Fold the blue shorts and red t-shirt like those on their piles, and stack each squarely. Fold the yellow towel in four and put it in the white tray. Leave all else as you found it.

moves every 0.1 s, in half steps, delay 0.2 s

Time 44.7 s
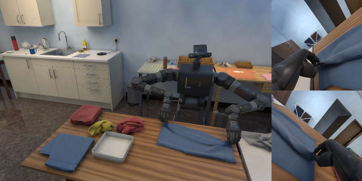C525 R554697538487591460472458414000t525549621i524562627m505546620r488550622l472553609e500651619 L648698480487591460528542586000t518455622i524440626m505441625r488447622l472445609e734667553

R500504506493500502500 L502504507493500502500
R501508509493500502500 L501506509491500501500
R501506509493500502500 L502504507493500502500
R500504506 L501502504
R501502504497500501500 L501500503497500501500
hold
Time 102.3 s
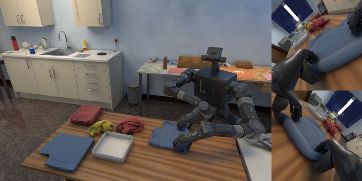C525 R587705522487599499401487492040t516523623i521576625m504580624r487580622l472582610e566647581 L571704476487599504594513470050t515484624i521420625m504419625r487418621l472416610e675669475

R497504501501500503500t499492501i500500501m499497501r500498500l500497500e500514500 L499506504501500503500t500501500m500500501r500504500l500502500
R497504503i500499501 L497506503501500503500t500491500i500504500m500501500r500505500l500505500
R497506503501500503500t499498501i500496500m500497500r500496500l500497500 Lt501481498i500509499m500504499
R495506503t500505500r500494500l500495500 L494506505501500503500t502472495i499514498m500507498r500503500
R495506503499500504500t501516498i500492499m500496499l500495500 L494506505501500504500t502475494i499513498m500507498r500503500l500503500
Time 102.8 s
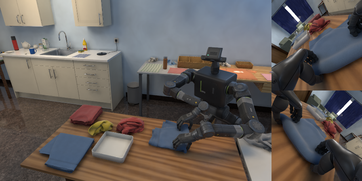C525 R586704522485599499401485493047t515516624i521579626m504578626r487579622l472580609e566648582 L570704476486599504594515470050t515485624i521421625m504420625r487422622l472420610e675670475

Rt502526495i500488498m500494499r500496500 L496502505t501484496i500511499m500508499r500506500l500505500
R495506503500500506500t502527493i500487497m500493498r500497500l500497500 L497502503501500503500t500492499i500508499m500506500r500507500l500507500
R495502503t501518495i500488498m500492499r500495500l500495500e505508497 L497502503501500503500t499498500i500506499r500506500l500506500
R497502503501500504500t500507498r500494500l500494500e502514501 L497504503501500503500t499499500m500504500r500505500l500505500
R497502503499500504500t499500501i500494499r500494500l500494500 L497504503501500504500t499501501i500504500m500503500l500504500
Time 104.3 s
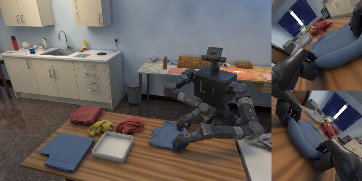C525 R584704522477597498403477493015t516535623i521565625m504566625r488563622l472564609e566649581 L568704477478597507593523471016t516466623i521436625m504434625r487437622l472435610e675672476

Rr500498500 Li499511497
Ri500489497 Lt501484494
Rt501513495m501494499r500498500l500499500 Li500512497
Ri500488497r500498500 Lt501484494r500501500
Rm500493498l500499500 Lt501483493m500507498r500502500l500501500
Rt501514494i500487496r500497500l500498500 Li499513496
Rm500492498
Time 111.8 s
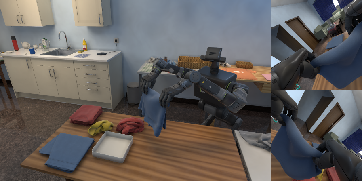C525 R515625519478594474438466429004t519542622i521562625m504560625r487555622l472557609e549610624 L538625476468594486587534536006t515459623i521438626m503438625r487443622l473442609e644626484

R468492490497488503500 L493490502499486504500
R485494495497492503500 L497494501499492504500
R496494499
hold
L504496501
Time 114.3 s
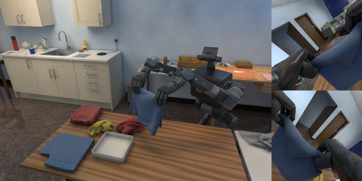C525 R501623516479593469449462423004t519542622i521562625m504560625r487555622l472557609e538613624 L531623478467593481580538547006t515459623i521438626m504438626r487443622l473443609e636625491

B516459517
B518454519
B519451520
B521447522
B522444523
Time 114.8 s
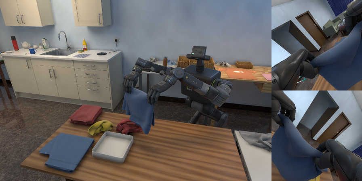C525 R486623518481593467454462420004t519542622i521562625m504560625r487555622l472557609e517613628 L519623482468593479577538552006t515459623i521438626m504438626r487443622l473443609e623625501

B523441524
B524438525
B526436527
B527434528
B528432528
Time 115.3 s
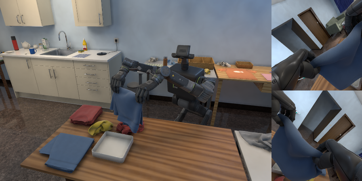C525 R466623520484593466461462416004t519542622i521562625m504560625r487555622l472557609e486613632 L501623487470592476572538558006t515459623i521438626m504438626r487443622l473443609e603625515

B528430528
B528429529
B528429529
L506494502500500500500 B529428530
L502496501 B529428530
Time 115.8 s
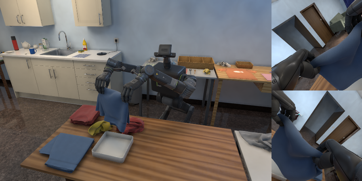C525 R441623519488593464470462412004t519542622i521562625m504560625r487555622l472557609e449613632 L480623490473593473565538566006t515459623i521438626m504438626r487443622l473443609e578625528

B529430529
B529429529
B527431528
B527431528
B527434527
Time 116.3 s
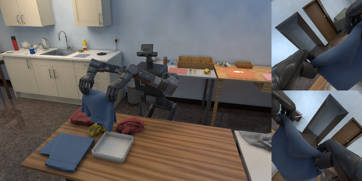C525 R416624515492593463480462410004t520542622i521562625m504559625r487555622l472557609e413613629 L458623490476593471558538572006t514459623i521438626m504438626r487443622l473443609e552625539

B526436526
Li500515495 B524439525
B523441525
L505496504 B522445523
Lt503480491 B521448521
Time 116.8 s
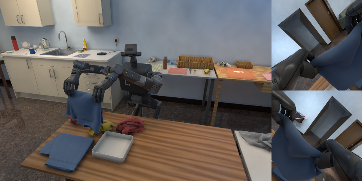C525 R395624509496593463489462408004t520542622i521562625m504559625r487555622l472557609e380613622 L439623489479593468551538578006t514459623i522438626m504438626r487443622l473443609e527625547

B519452519
B517455518
B516459517
B514464515
B513468513
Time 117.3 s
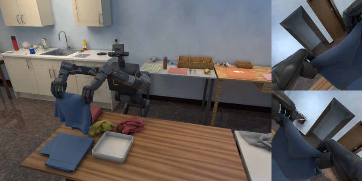C525 R379623504498593462495462407004t520542622i521562625m504559625r487555622l472557609e357613615 L424623486482593467545538581006t514459623i522438626m504438626r487443622l473443609e509625550

B510473511
B509477510
B507483507
B505488505
B502493503
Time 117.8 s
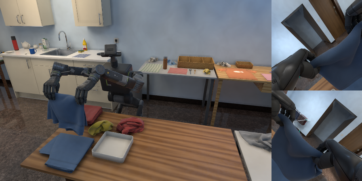C525 R371623500500593462499462407004t520542622i521562625m504559625r487555622l472557609e344613611 L417623485483593466542538583006t514459623i522438626m504438626r487443622l473443609e499625552

hold
hold
hold
hold
hold
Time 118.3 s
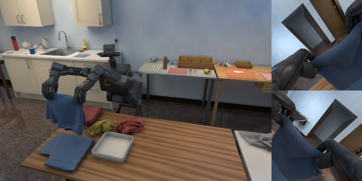C525 R370623500500593462499462407004t520542622i521562625m504559625r487555622l472557609e342613610 L416623484483593466541538583006t514459623i522438626m504438626r487443622l473443609e497625552

hold
hold
hold
hold
hold
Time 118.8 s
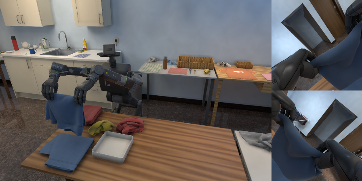C525 R370623500500593462499462407004t520542622i521562625m504559625r487555622l472557609e342613610 L416623484483593466541538583006t514459623i522438626m504438626r487443622l473443609e497625552

hold
hold
R501498503
hold
hold
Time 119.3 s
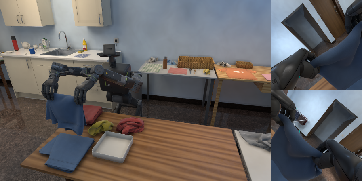C525 R370623500500593462499462407004t520542622i521562625m504559625r487555622l472557609e342613610 L416623484483593466541538583006t514459623i522438626m504438626r487443622l473443609e497625552

hold
hold
hold
hold
hold
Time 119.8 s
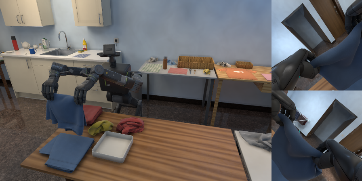C525 R370624500500593462499462407004t520542622i521562625m504559625r487555622l472557609e342613610 L416623484483593466541538583006t514459623i522438626m504438626r487443622l473443609e497625552

R501494504 L501496503
Re504504495 L501494503e494504498
R501492504e502510492 Le493508496
Re503516490 L501494504e492512493
Re504518489 Le490514493
Re504522487 Le490518493
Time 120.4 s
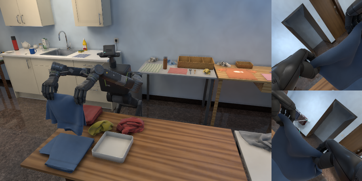C525 R370623500500593462499462407004t520542622i521562625m504559625r487555622l472557609e342615610 L416623484483593466541538583006t514459623i522438626m504438626r487443622l473443609e497626551

R503490505e502526486 Le488520490
Re505530483 Le487524489
R501496503e505532483 Le483526488
Re505528483 Le483524488
Re505528483 Le484522491
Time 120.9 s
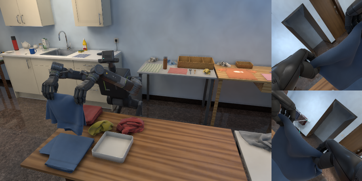C525 R370623500500593462499462407004t520542622i521562625m504559625r487555622l472557609e343622606 L416623484483593466541538583006t514459623i522438626m504438626r487443622l473443609e494631549

R501496504e505528483 L503496505e486520491
Re507524485 Le486518491
R501500503e507520485 L502500501e488518492
R502502501e506516489 L502500501e489514494
Re504508493
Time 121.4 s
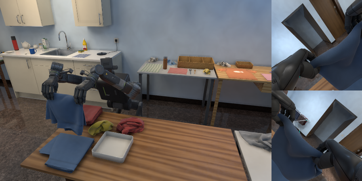C525 R370623500500593462499462407004t520542622i521562625m504559625r487555622l472557609e343628603 L416623485483593466541538583006t514459623i522438626m504438626r487443622l473443609e491636547

hold
R501496504
hold
L500502500
hold
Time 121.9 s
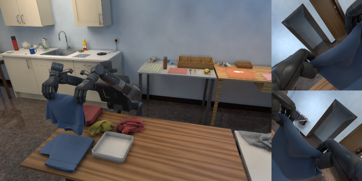C525 R370623500500593462499462407004t520542622i521562625m504559625r487555622l472557609e344628603 L416623485483593466541538583006t514459623i522438626m504438626r487443622l473443609e491637546

hold
hold
R501498503
hold
hold
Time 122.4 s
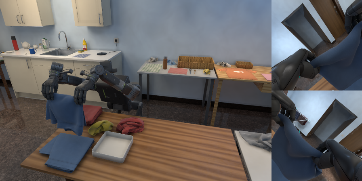C525 R370623500500593462499462407004t520542622i521562625m504559625r487555622l472557609e344628603 L416623484483593466541538583006t514459623i522438626m504438626r487443622l473443609e491637546

hold
hold
R498504493498500499500 L498504493497500501500
R492510479494500500500 L495510482495498503500
R487522462489500501500 L490522465492496504500
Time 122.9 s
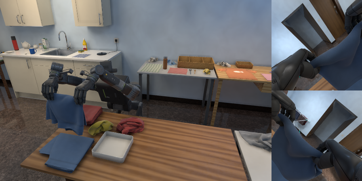C525 R370623500500593462499462407004t520542622i521562625m504559625r487555622l472557609e344628603 L416623484483593466541538583006t514459623i522438626m504438626r487443622l473443609e491637546

R482528450487498500500 L487526456488496505500
R479530447487498500500 L484530451487496507500
R481528446485498500500 L486528452487496507500m500509496
R483528448485500500500 L486530452487496507500
R481530448485500500500 L488530452486496506500
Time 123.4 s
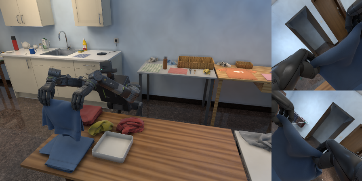C525 R366630488500589454500454411003t520542622i521562625m504559625r487555622l472557609e344635598 L412630474481589459538546581006t514459622i522438626m504438626r487443622l473443609e488643544

R481532448485500501500 L486534452486498506500
R483534446485500501500 L486534452486498506500
R485536449485500500500 L486536452486498506500
R485538449484500499500 L489536450486498506500e482526496
R486540452483500501500e527534473 L489538450485500508500e482526496
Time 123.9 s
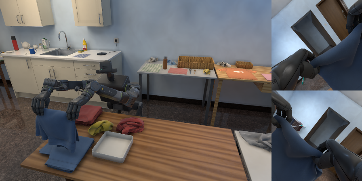C525 R361638474500583444501444417003t520542622i521562625m504559625r487555622l472557609e348643591 L408638460478583449533556576006t514459622i522438626m504438626r487443622l473443609e485650543

R486540452483500501500i499485495e535532469 L489540450485500508500
R486536452483500501500 L488538452485500508500
R487538454484500499500 L487538454486500506500
R489530463487500500500 L491532462488500505500
R493520475489502501500 L494522473491500503500
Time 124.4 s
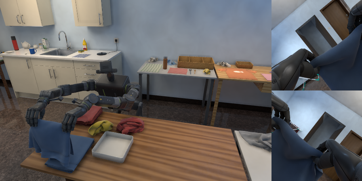C525 R357648460501575433501433425003t520543622i520562626m504559625r487555622l472557609e357651584 L405648447473575439530566569005t514459622i522438626m504438626r487443622l473443609e480657542

R501512492e572496477 L497508489
Re542496488 L501500498
R503502509500500500500
hold
L501500504
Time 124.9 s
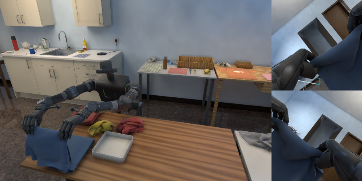C525 R356652454501571429501429429003t520543622i520563626m504559625r487555622l472557609e370651580 L403652441472571435529570565005t514458622i522438626m504438626r487443622l473443609e476658543

hold
hold
L502496507499500502500
hold
hold
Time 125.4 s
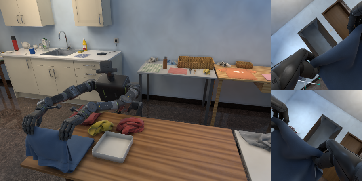C525 R356653454501571429501429429003t520543622i520563626m504559625r487555622l472557609e370651580 L403653441472571435529570565005t514458622i522438626m504438626r487443622l473443609e476658543

R501498511
hold
hold
hold
hold
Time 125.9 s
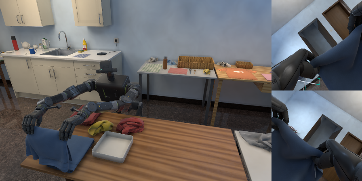C525 R356652454501571429501429429003t520543622i520563626m504559625r487555622l472557609e370651580 L403653441472571435528570565005t514458622i522438626m504438626r487443622l473443609e476658543

hold
hold
hold
hold
hold
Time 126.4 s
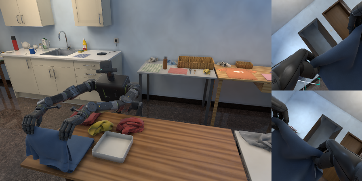C525 R356653454501571429501429429003t520543622i520563626m504559625r487555622l472557609e370651580 L403653441472571435528570565005t514458622i522438626m504438626r487443622l473443609e476658543

hold
R500498513e467524504 L503502509500500500500
R504508520502500501500e435544513 L505510516503500499500
R507526530504500499500e417552522 L507522523
R512532535506500500500e427542525 L508526528505500497500
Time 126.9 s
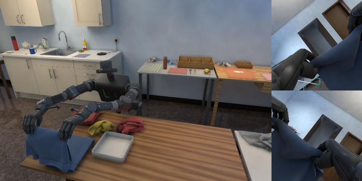C525 R356652454500571429501429429003t520543622i520563626m504559625r487555622l472557609e364655581 L403653442472571436528570565005t514458622i522438626m504438626r487443622l473443609e478659543

R511532537506500500500 L511530533505500497500
R513532538506500500500 L511530533507500498500
R512530535507500498500 L511530533507500498500
R512528535509500499500 L511530533508500496500
R510528535508500501500 L510528535508500496500
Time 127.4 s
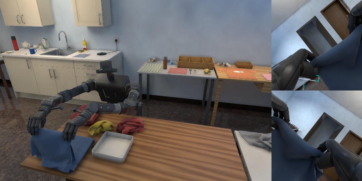C525 R358661461500574433501433426003t520543622i520563626m504559625r487555622l472557609e348664588 L405661448473574439530567568005t514458622i522438626m504438626r487443622l473443609e487665541

R509528537508498501500 L510528535508500496500
R509528537508498501500 L510526535507500498500
R510526535508500501500 L510526535509500499500
R512526535508500501500 L510526535509500497500
R512528535509500499500 L510526535508500496500
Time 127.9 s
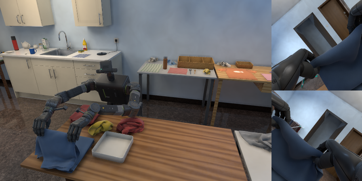C525 R360669470500579438501438421003t520543622i520562626m504559625r487555622l472557609e340669593 L407669457476579443531562572005t514459622i522438626m504438626r487443622l473443609e493670540

R510528535509500499500 L510528535508500496500e519508500
R510526535508500501500 L510526535509500497500
R512524535510500501500 L510524535509500497500
R510524535510500501500e485502514 L510524535509500497500
R510524535511498499500 L510526535508500496500
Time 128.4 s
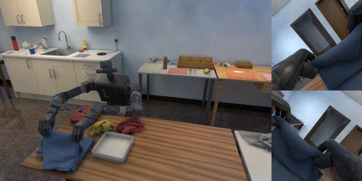C525 R363677478500583444500444417003t520543622i520562626m504559625r487555622l472557609e335673597 L410676465478583449533555577005t514459622i522438626m504438626r487443622l473443609e499673540

R508524534509500499500 L510524535508500496500
R509520530508500501500 L507520530508500496500
R508514521506500500500 L506512521
R505506512 L505506512504500499500
hold
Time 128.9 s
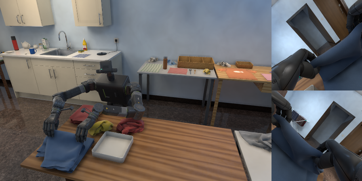C525 R365683486500587450501450413003t520543622i520562626m504559625r487555622l472557609e332674601 L412683473481587455534549580006t514459622i522438626m504438626r487443622l473443609e502675541

L501498503
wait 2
R501500503 L501500503
Re506496500 Le499494504
R501502503e510488503 L502500501e497488510
Re513480506 L502496501e498480514
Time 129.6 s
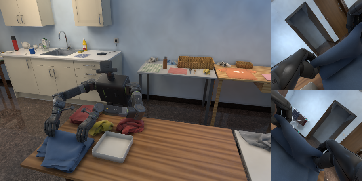C525 R365684487501587451500451413003t520543622i520562626m504559625r487555622l472557609e332674601 L412684474481588456535548581006t514459622i522438626m504438626r487443622l473443609e502676541

R501502503e515480507 Le495480515
Re518476508 L499504502e494476519
Re520470509 Le493472521
Re522468509 Le493470523
Re522470509 L503500503e493470523
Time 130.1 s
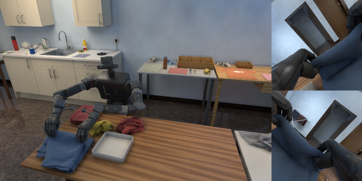C525 R365684487501587451501451413003t520543622i520562626m504559625r487555622l472557609e335667604 L412684474481588456535548581006t514459622i522438626m504438626r487443622l473443609e502669545

R501498503e525468508 Le493468523
Re523470507 L501498503e491470522
R499496502e522472505 Le490474520
Re520478504 L501496503e491478516
R501496503e516482501 L502494501e492482512
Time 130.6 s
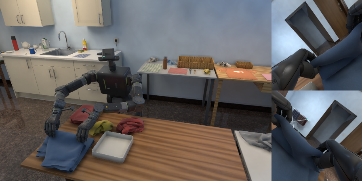C525 R365684487501587451501451413003t520543622i520562626m504559625r487555622l472557609e339660606 L412684474481588456535548581006t514459622i522438626m504438626r487443622l473443609e501662551

R501494503e512486502 Le493486508
R501494503
hold
hold
R501494503
